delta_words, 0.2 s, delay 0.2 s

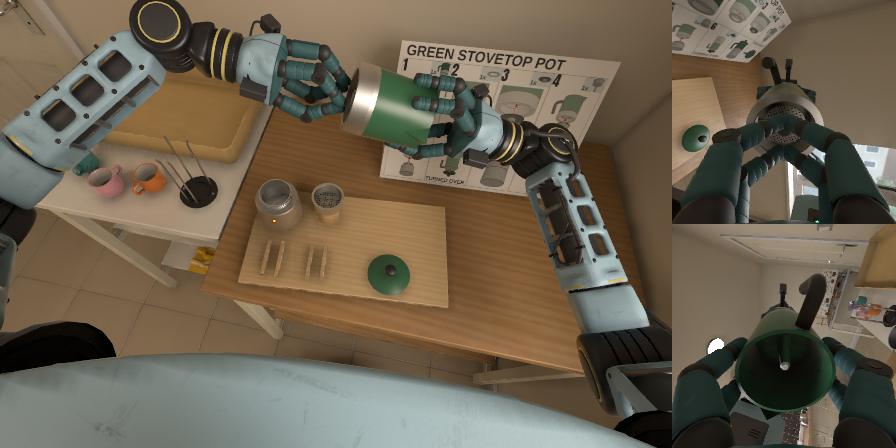R 102 335 354, -96 -24 12, -22 96 16, 73, tips 19 -44 131, 19 45 131, -19 46 131, -19 -44 131. L 5 309 364, 95 29 -11, 28 -95 -11, 0, tips 19 4 128, 19 -5 127, -19 -5 127, -19 5 127. Base. Head 8 62. Camera 674, 0 88 47, 100 0 0

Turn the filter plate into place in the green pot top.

R near 1 tipaway 5 cw 2 close 15t499533495i504451486m504451486r504548485 L near 1 tipnear 5 ccw 2 tipleft 1t500501501i500500500m500500500r500500500 B500500500
